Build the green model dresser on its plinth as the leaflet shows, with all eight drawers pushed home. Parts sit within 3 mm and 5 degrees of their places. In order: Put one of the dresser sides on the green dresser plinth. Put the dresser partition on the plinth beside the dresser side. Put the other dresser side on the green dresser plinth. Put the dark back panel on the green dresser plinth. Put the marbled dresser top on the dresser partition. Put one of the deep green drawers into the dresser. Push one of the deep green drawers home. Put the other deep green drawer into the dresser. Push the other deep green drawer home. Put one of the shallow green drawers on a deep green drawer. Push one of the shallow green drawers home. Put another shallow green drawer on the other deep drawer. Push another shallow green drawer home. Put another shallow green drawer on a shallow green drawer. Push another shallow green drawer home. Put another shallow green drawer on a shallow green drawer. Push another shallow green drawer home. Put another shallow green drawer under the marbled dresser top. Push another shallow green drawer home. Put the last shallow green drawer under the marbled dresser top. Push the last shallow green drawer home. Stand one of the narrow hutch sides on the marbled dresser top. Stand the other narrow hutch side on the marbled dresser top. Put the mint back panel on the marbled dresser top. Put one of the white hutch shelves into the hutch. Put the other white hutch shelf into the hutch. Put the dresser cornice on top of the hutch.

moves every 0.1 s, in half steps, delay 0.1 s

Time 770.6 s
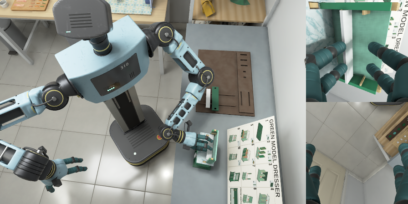C565 R406706276500600500583500556112t519434631i519566631m481566631r481434631e338665310 L546768316589541481540409491029t519523631i519477631m481477631r481523631e539725387

L510500502
L507500502
hold
hold
hold
L478494508501502504500
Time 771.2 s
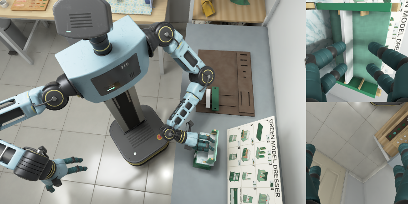C565 R406706276500600500583500556112t519434631i519566631m481566631r481434631e338665310 L548768316589541481540409492029t519523631i519477631m481477631r481523631e540725387

L458490512502502509500
L442486516503500513500
L445486513503500516500
L462488509503500513500
hold
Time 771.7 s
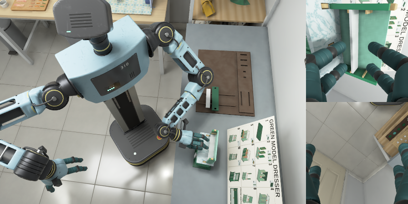C565 R406706276500600500583500556112t519434631i519566631m481566631r481434631e338665310 L539767318586547481546412490029t519523631i519477631m481477631r481523631e538726387

hold
L501500504
hold
hold
hold
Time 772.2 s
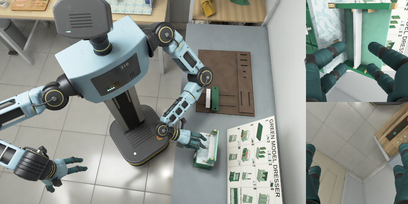C565 R406706276500600500583500556112t519434631i519566631m481566631r481434631e338665310 L537766318585550482549413489029t519523631i519477631m481477631r481523631e538726387

L505492525500498503500
L513486549501498507500e530486535
L525486584502498517500
L533490609505498527500
L537500626506496537500
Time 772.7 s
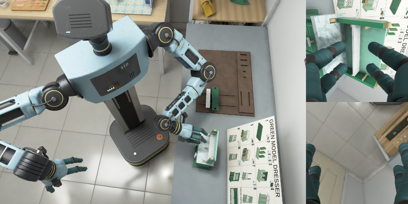C565 R406706276500600500583500556112t519434631i519566631m481566631r481434631e338665310 L539764327581555482554417489029t519523631i519477631m481477631r481523631e542724392

L540506632507496542500
L538510633507494542500
L538512633508496543500
L538512633508494543500
L538516633509496545500
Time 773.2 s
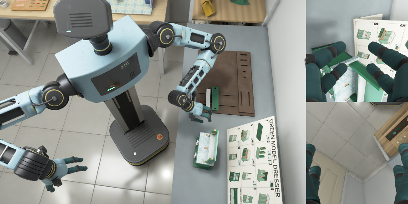C565 R406706276500600500583500556112t519434631i519566631m481566631r481434631e338665310 L547767354562578487576437486030t519523631i519477631m481477631r481523631e553712421

L537522632509494545500
L537532629508496546500
L535544623508494546500
L536554619507494544500
L534566613507494544500
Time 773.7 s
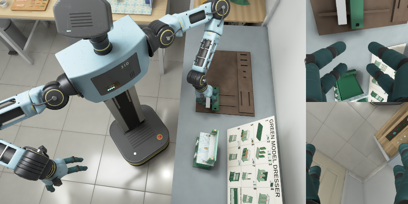C565 R406706277500600500583500556112t519434631i519566631m481566631r481434631e338665309 L554774381534594494593465486030t519523631i519477631m481477631r481523631e554682443

L534574608507496542500
L532580602506496540500
L530582593506496537500
L522574571504498529500
L512562545
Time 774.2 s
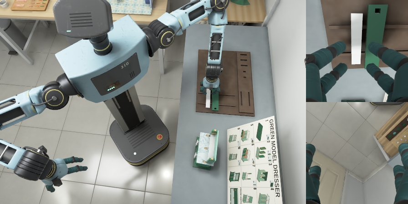C565 R406706277500600500583500556112t519434631i519566631m481566631r481434631e338665309 L560791402505600499599495488030t519523631i519477631m481477631r481523631e552673447

L504538520501500507500
hold
L498504501
hold
hold
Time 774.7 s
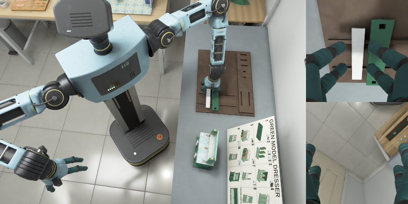C565 R406706276500600500583500556112t519434631i519566631m481566631r481434631e338665309 L562797406499600500599501488030t519523631i519477631m481477631r481523631e553678446

hold
hold
hold
L497498500
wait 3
L494516502
L489532502500502500500
L487544503
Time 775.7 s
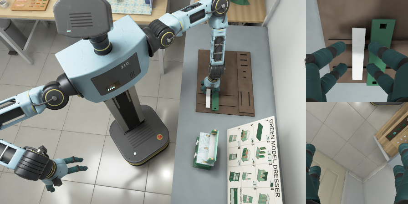C565 R406706277500600500583500556112t519434631i519566631m481566631r481434631e339665309 L561798406500600500599500488030t519523631i519477631m481477631r481523631e553678446

L491542502
L497534503
L501526502
L507516502
L510508499
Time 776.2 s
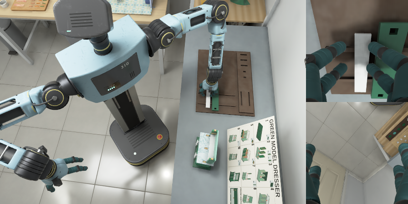C565 R406706277500600500583500556112t519434631i519566631m481566631r481434631e338665309 L560806406499600500599501487030t519523631i519477631m481477631r481523631e554685444

L510506499
L504510499
L501514502
L500514503
L498510501
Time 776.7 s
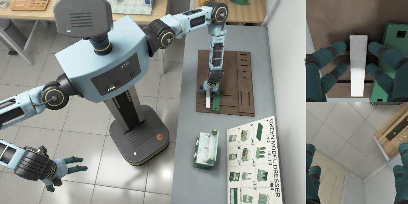C565 R406706276500600500583500556112t519434631i519566631m481566631r481434631e338665309 L562809406499600500599501487030t519523631i519477631m481477631r481522631e554687444

hold
hold
Lr500501500
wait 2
Lt500496500i500505500m500505500r500495500
Lr500495500
Lt500496500i500505500m500505500r500495500
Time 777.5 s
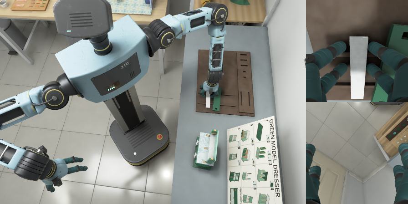C565 R406706277500600500583500556112t519434631i519566631m481566631r481434631e338665309 L561810406500600500599500487028t519522631i519478631m481478631r481522631e554689443

Lt500496500i500505500m500505500r500495500
Lt500499500i500502499m500502499r500498499
Lt500496498i500508497m500508497r500492497
Lt500492497i500514495m500514495r500486495
Lt500490496i500517493m500517493r500483493
L499488498i500516494r500484494
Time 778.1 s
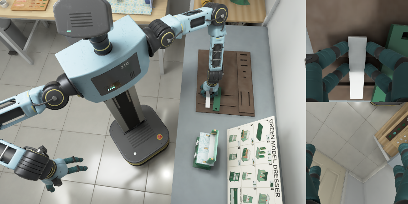C565 R406706277500600500583500556112t519434631i519566631m481566631r481434631e339665309 L562810406500600500599500487020t519518630i519482631m481482631r481518631e554689443

L495468491500502497500m500516494
L491444471499502493500
L480426440498502486500
L472418416496502477500
L466416400495502467500
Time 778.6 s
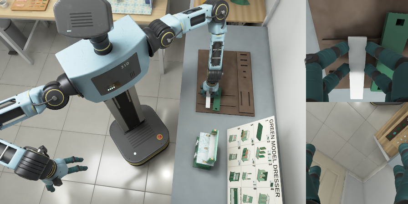C565 R406706277500600500583500556112t519434631i519566631m481566631r481434631e339665309 L560802402503600500599497486019t519518630i519483631m481483631r481518631e554684444

L464416391492502460500
L463418389491504455500
L464418388489504454500
L464418388489504454500
L464418388489502454500e506590437
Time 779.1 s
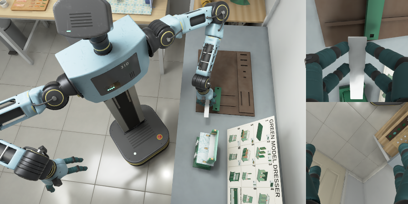C565 R406706276500600500583500556112t519434631i519566631m481566631r481434631e339665309 L554785379530595495594469485019t519518630i519483631m481483631r481518631e555688442

L464418388492502454500
L463422387492502454500
L462430382492504454500
L461446378491504453500
L459464372492502454500
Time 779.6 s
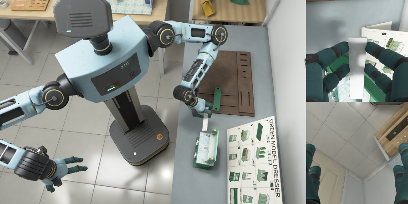C565 R406706276500600500583500556112t519434631i519566631m481566631r481434631e339665309 L547768355559580489579440485019t519518630i519483631m481483631r481518631e554708425

L459480372491502455500
L464492373493504458500
L484500395493504467500
L512506431496504480500
L527506467
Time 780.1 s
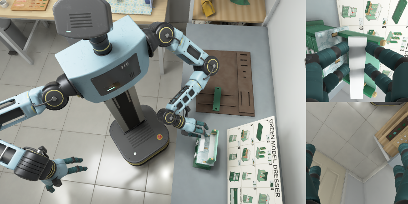C565 R406706276500600500583500556112t519434631i519566631m481566631r481434631e338665310 L541763329580558484557418488019t519518630i519483631m481483631r481518631e545723397

L525504489
hold
hold
hold
hold
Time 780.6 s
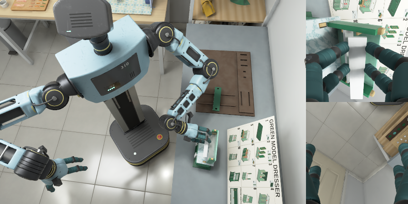C565 R406706277500600500583500556112t519434631i519566631m481566631r481434631e338665310 L545764324582555482553416488019t519518630i519483631m481483631r481518631e544723395

L504500502499496498500
L511500504499494498500
L513500502498492501500
L510500502498494501500
hold
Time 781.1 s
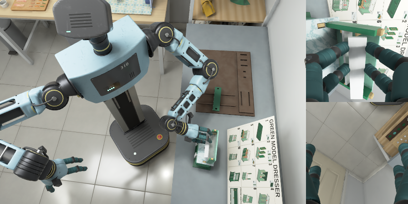C565 R406706276500600500583500556112t519434631i519566631m481566631r481434631e338665310 L546764324582554484553416490019t519518630i519483631m481483631r481518631e544723395

hold
L502500499
L500500497
L500498497
hold
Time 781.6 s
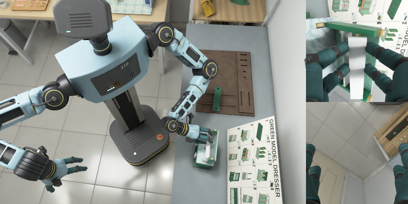C565 R406706276500600500583500556112t519434631i519566631m481566631r481434631e338665310 L547764324583555485554416491019t519518630i519483631m481483631r481518631e544723394

L503498500500502500500
L507500502500506500500
L510500502500508500500
L513500502
L513500502500504500500
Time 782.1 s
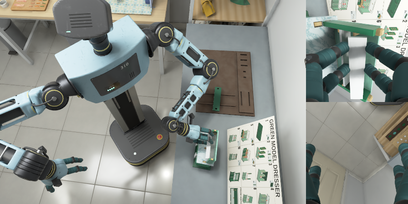C565 R406706276500600500583500556112t519434631i519566631m481566631r481434631e338665310 L547764323582555483554416490019t519518630i519483631m481483631r481518631e545723395

L513500502
L508502503
L505502503
L503502503
hold
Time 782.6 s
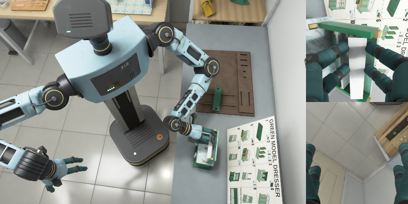C565 R406706276500600500583500556112t519434631i519566631m481566631r481434631e338665310 L549764323582555482553416489019t519518630i519483631m481483631r481518631e546722396

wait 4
L501500504
hold
hold
hold
Lt500494498i500512496m500512496r500488496
Lt500498500i500504499m500504499r500496499
Lt500501500i500499500m500499500r500501500
Lt500503500i500497500m500497500r500503500
Li500497500m500497500r500503500
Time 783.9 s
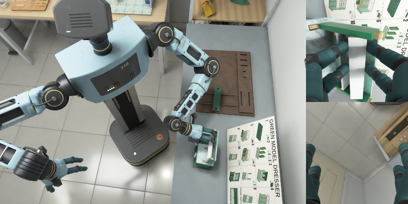C565 R406706276500600500583500556112t519434631i519566631m481566631r481434631e338665310 L550765323582555482553416489022t519519631i519481631m481481631r481519631e546722396

hold
Li500498500m500498500
Lt500501500i500498500m500498500r500501500
Lr500501500
Lt500501501r500501500
L500498503i500499500r500501500
L494496502t500501500
L487492500500500497500
L481488493499500493500
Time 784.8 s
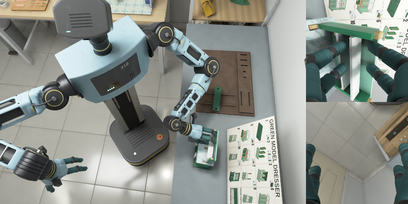C565 R406706276500600500583500556112t519434631i519566631m481566631r481434631e338665310 L549765323582555482553416489029t519523631i519477631m481477631r481523631e546722396

L478484484497500484500
L480484477496500480500
L483484475495500478500
L490490482497500484500
hold
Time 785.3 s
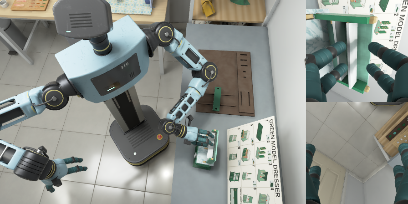C565 R406706276500600500583500556112t519434631i519566631m481566631r481434631e338665310 L546762319587546481544411490030t519523631i519477631m481477631r481523631e543723390

hold
hold
L502498496499500498500
L504498489497500497500
L506498489
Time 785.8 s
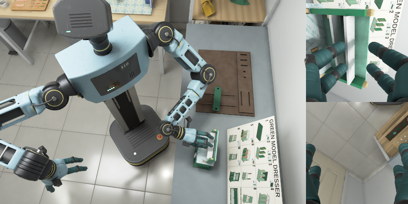C565 R406706276500600500583500556112t519434631i519566631m481566631r481434631e338665310 L545761318589542481541409491030t519523631i519477631m481477631r481523631e541724388

L508498493
L511498498
L511500501
L510500502
L507500502
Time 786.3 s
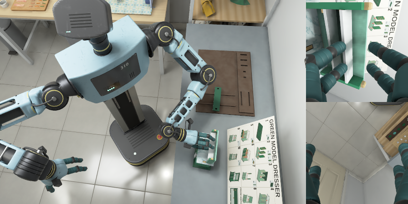C565 R406706276500600500583500556112t519434631i519566631m481566631r481434631e338665310 L547761316589541481540409492030t519523631i519477631m481477631r481523631e541723388

hold
hold
hold
L478496508501500504500
L456492514502500509500
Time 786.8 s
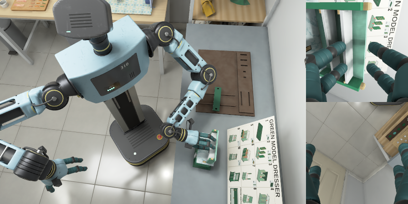C565 R406706276500600500583500556112t519434631i519566631m481566631r481434631e338665310 L548761316589541481540409492030t519523631i519477631m481477631r481523631e542723388

L441486514503500516500e479520500
L444484514504500517500e459544517
L464488510e459544522
hold
L497498505
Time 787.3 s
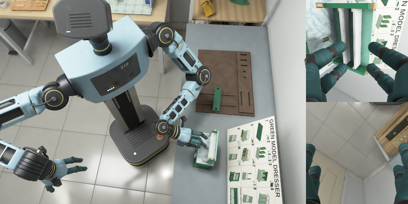C565 R405706276500600500583500556112t519434631i519566631m481566631r481434631e338665310 L537759318585550482549413489030t519523631i519477631m481477631r481523631e536729389

hold
hold
hold
L510492523500500503500t500509500i500491500m500491500r500509500e508502522
L520486548501500507500e517502551
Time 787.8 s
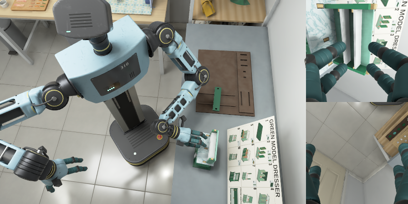C565 R406706276500600500583500556112t519434631i519566631m481566631r481434631e338664310 L537759318585550482549413489030t519523631i519477631m481477631r481523631e535730390

L536488582503500519500m500492500r500508500e535494586
L546496606505500527500
L553506620507500536500
L557512625508500540500
L556516626511498543500
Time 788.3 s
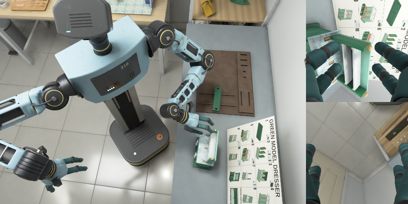C565 R406706276500600500583500556112t519434631i519566631m481566631r481434631e338665310 L545758337575564483563423486047t519532631i519468631m481468631r481532631e542727408

L556518626512498545500
L554518625512500545500
L554518625511500546500
L554518625511500546500
L553518626511498546500
